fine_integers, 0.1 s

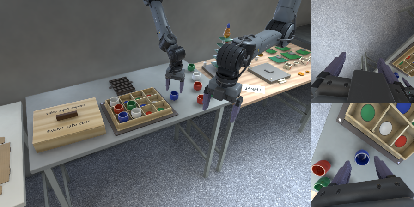R 151 -156 77, 0 -1 -100, 34 -94 1, 66. L 415 207 268, 0 0 -100, 0 -100 0, 94. Base. Camera 1028 411 770, -62 -50 -61, -62 78 0
15114,-15620,7664,30876,5484,9,6636,41468,20669,26786,-31415,1,-3,9400,0,0,0

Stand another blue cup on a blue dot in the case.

15109,-15618,6563,30878,5471,11,6636,41461,20672,26786,-31416,0,-1,9400,-3,-3,0
